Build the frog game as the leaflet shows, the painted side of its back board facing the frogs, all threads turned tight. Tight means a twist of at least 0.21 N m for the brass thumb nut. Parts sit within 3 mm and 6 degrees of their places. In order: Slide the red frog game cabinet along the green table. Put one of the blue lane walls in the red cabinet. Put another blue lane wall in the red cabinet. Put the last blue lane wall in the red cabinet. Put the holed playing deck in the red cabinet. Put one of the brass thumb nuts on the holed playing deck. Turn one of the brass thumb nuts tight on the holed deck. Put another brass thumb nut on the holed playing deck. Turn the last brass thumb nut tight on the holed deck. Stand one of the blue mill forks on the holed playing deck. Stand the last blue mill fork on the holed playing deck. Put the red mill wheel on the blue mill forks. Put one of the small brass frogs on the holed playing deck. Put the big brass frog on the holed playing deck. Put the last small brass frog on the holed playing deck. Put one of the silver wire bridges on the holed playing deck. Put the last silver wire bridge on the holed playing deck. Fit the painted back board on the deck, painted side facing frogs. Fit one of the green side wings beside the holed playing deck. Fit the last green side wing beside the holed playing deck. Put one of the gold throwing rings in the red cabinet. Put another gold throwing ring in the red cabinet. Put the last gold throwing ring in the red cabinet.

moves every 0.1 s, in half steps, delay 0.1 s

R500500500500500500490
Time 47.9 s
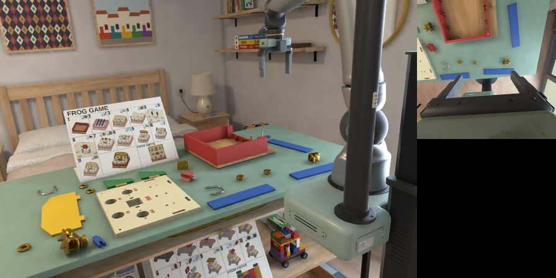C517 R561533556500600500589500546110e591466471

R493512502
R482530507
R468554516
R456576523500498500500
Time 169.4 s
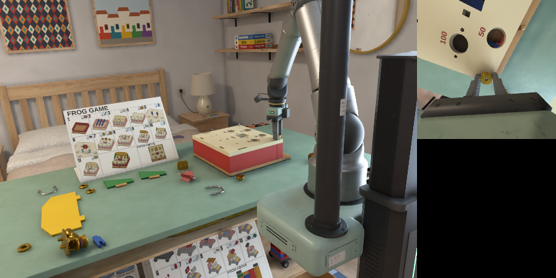C517 R564597561500600500570500572027e571478495

R500500503500600500500e467502498
R500500503500600500500
R500500503500602500500
R500500503500602500500
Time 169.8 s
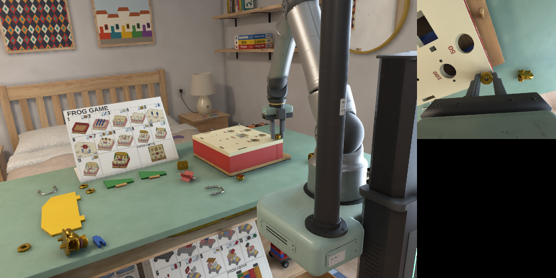C517 R564597561500600500600500502027e564478494

R500500503500602500500
R500500503500600500500
R502500501500566500500
R502500501500524500500
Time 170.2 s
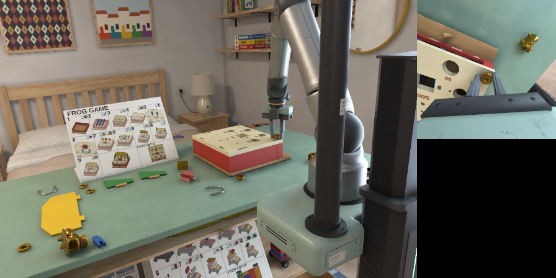C517 R564597561500600500575500434027e559479493

hold
R502500501500500500500
R502500501500502500500
R502500501500516500500
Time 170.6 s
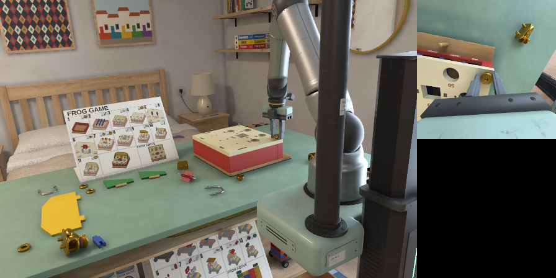C517 R564597561500600500571500430027e559479493

R502500501500536500500
R502500501500548500500
R502500501500550500500
R502500501500550500500
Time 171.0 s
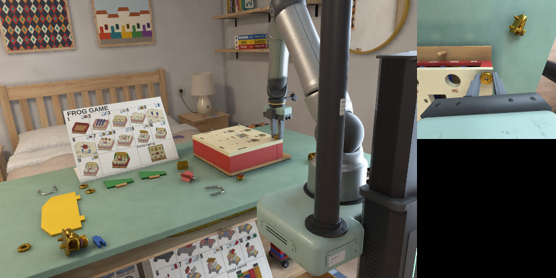C517 R564597562500600500548500412027e556480493

R502500501501550498500
R502500501501550498500
R502500501500550500500
R502500501500550500500
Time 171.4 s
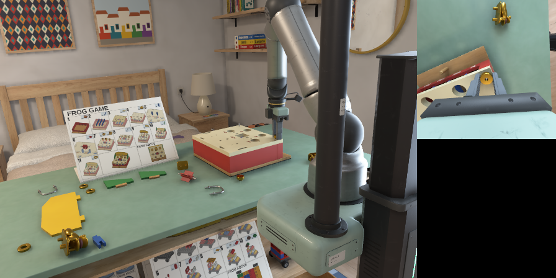C517 R564597562500600500511500401027e553481493

R502500501500550500500
R502500501500550500500
R502500501500550500500
R502500501500550500500
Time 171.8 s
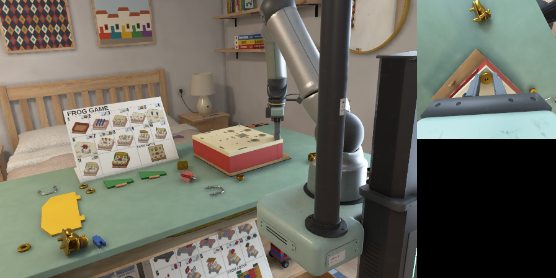C517 R564597562500600500472500404027e549482493

R502500501500550500500
R502500501500552500500
R502500501500552500500
R499500502500550500500
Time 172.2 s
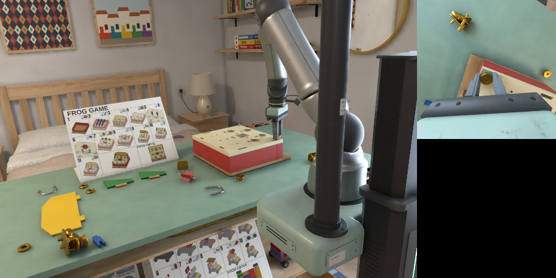C517 R564597561500600500438500422027e546483492

R499500502500550500500
R500500503500534500500
R500500503501514498500
hold
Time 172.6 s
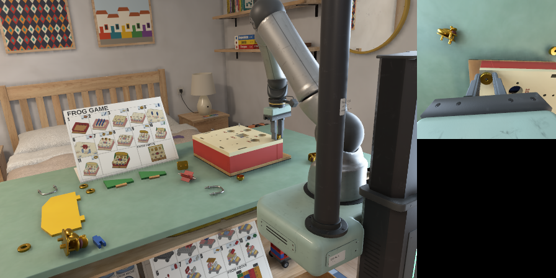C517 R564597562500600500418500443027e543484492

hold
R502500501500500500510
R502500501500494500500
R500500500500462500500
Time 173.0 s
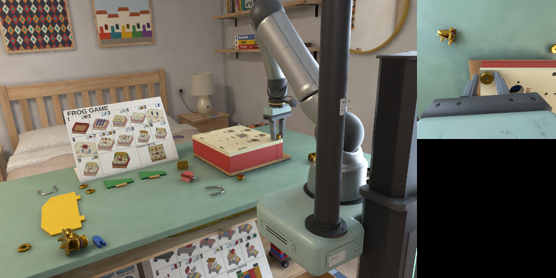C517 R565597562500600500419500442036e543484492

R498500499500426500500
R500500500500412500500
R500500500500410500500
R500500500500410500500
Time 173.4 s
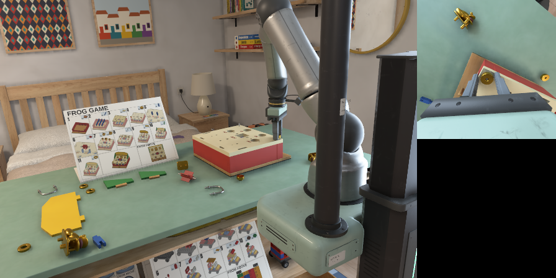C517 R564597562500600500468500405036e550482493

R500500500500410500500
R500500500500410500500
R500500500500410500500
R500500500500410500500
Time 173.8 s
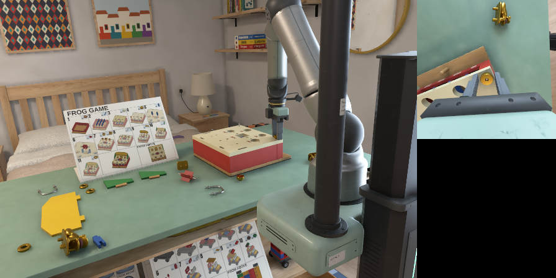C517 R564597562500600500537500407036e556480493

R500500500500410500500
R500500500500410500500
R500500500500418500500
R500500500500450500500
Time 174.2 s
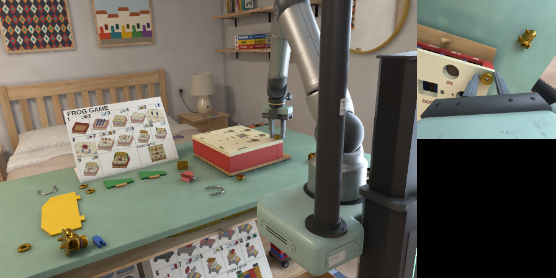C517 R564597562500600500587500450036e562479494

R500500500500482500500
hold
R498500499500502500478
hold
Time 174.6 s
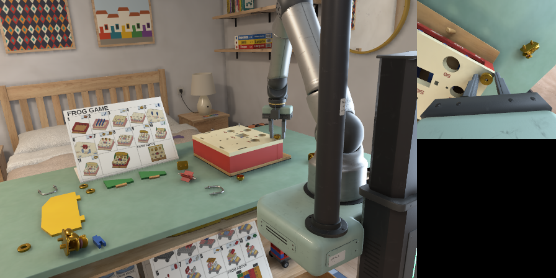C517 R564597562500600500590500457027e562479494

hold
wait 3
R500500500500524500500
R500500500500546500500
R500500500500556500500
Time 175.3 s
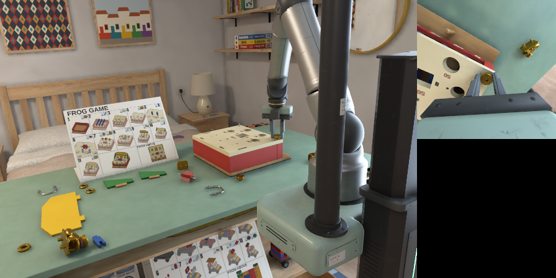C517 R564597562500600500585500447027e561479494

R500500500500556500500
R500500500500542500500
R500500500500526500500
R500500500500520500500
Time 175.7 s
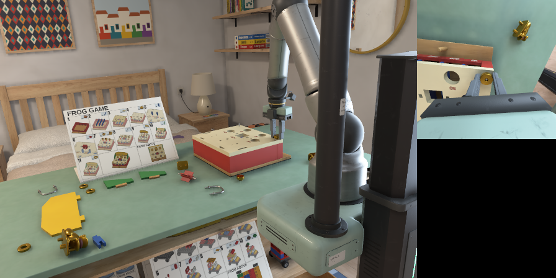C517 R564597562500600500562500421027e558479493

R500500500500518500500
R500500500500516500500
R500500500500522500500
R500500500500536500500
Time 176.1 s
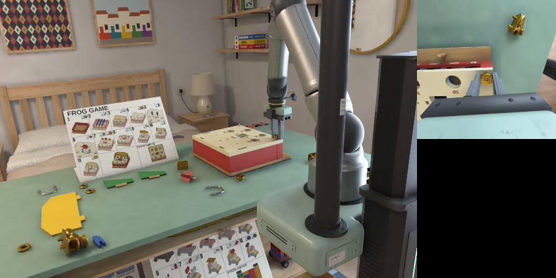C517 R564597562500600500551500414027e557480493

R500500500500548500500
R500500500500540500500
R500500500500526500500
R500500500500520500500
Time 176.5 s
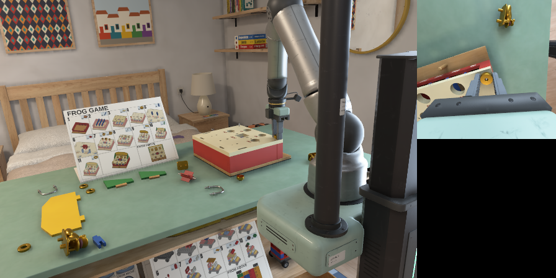C517 R564597562500600500525500403027e555480493

R500500500500520500500
R500500500500520500500
R500500500500520500500
R500500500500534500500
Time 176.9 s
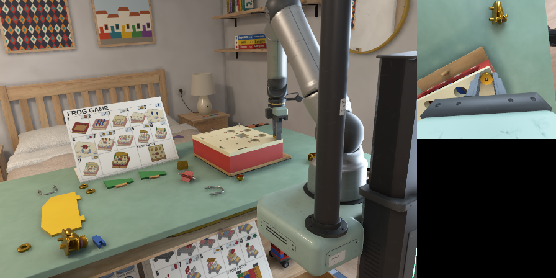C517 R564597562500600500510500401027e554481493

R500500500500548500500
R500500500500554500500
R500500500500486500500
R500500500
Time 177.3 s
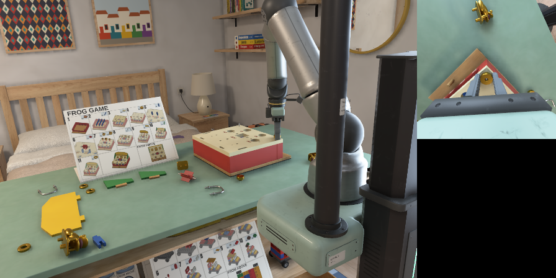C517 R564597562500600500483500401028e552481493

hold
hold
hold
R500498500500526500500
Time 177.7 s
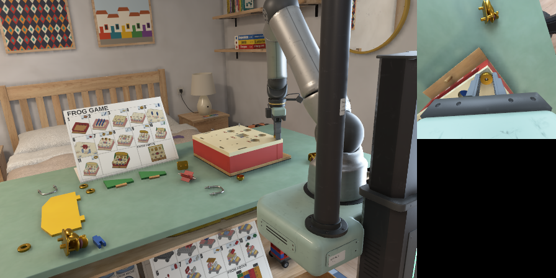C517 R564597562500600500497500400026e553481493

R500498500500554500500
R500498500500564500500
R500498500500560500500
R500498500500538500500
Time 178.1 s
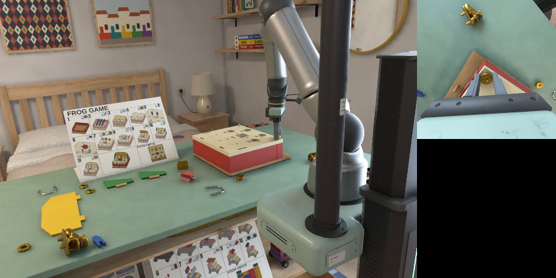C517 R564597562500600500456500410027e549482492

hold
hold
R500498500500502500511
hold
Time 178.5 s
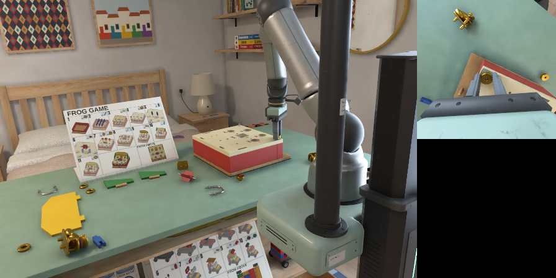C517 R564597562500600500451500413031e548482492

hold
hold
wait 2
R500478500
R500456500500500500512
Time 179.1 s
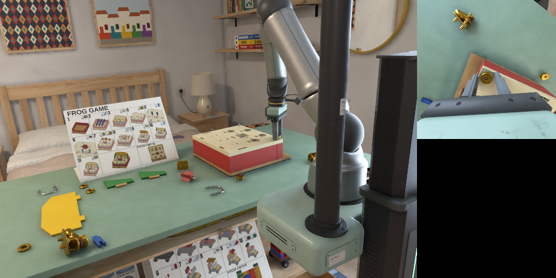C517 R564596562500600500451500413038e549481491

R500446500500496500500
R497450498500486500500
R491468491500468500500
R485490487500450500500
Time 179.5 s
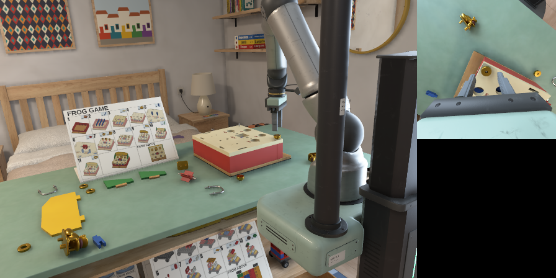C517 R564585561500600500458500409050e552477485

R483502485500440500500
R485500484500440500500
R485500484500440500500
R483500485500440500500
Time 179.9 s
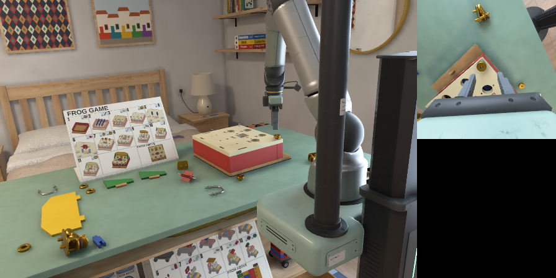C517 R560585558500600500502500400050e555475483

R483500485500440500500
R486500485500440500500
R485500487500442500500
R483500485498442499500
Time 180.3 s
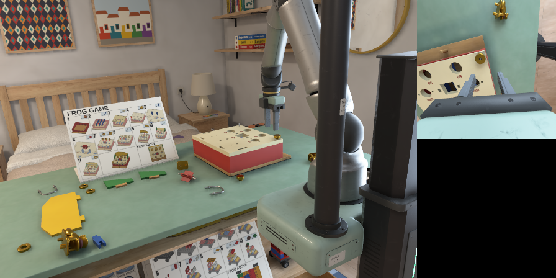C517 R557585555500600500547500412050e558473481

R483500483498440499500
R485500484499440502500
R483500485499440502500
R485500487500440500500
